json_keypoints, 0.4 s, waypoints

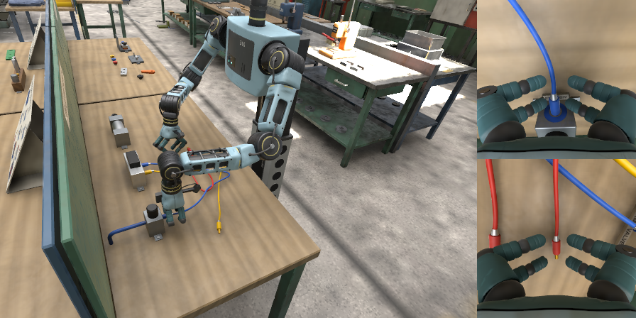R 411 -10 31, 12 15 -98, 96 23 15, 25, tips 19 -21 109, 19 21 109, -19 21 109, -19 -21 109. L 514 336 28, 3 0 -100, 9 100 0, 25, tips 19 21 109, 19 -20 109, -19 -21 109, -19 21 109. Base. Camera 674 956 757, -43 -68 -60, -87 48 8
{"right": {"points": [396.9, -28.1, 148.7, 389.5, -15.1, 27.5, 432.8, -4.6, 34.4], "thumb": [18.6, -20.7, 109.4], "index": [18.6, 20.6, 109.3], "middle": [-18.6, 20.6, 109.3], "ring": [-18.6, -20.6, 109.3]}, "left": {"points": [510.7, 336.3, 148.3, 515.9, 358.8, 28.4, 511.9, 313.7, 28.3], "thumb": [18.6, 21.2, 108.9], "index": [18.6, -20.3, 108.5], "middle": [-18.6, -20.9, 108.7], "ring": [-18.6, 20.6, 108.8]}, "base": [0.0, 0.0, 0.000]}

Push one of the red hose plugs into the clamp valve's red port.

{"right": {"points": [418.5, -16.4, 117.3, 396.0, -8.0, -1.8, 432.4, 3.3, -1.8], "thumb": [18.6, -15.7, 109.4], "index": [18.6, 15.6, 109.3], "middle": [-18.6, 15.6, 109.3], "ring": [-18.6, -15.6, 109.3]}, "left": {"points": [487.6, 336.1, 175.3, 500.8, 361.3, 56.5, 498.1, 315.4, 55.3], "thumb": [18.6, 21.1, 108.8], "index": [18.6, -20.7, 109.2], "middle": [-18.6, -21.7, 109.5], "ring": [-18.6, 20.2, 108.9]}, "base": [0.2, -0.1, -0.001]}
